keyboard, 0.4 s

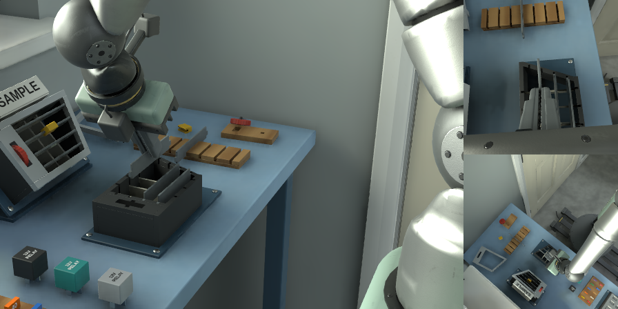R -100 391 902, 22 82 53, 93 0 -38, 2. Base. Camera 487, 1 41 91, 100 -2 0

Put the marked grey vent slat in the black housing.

> a4 f5 s5 x2
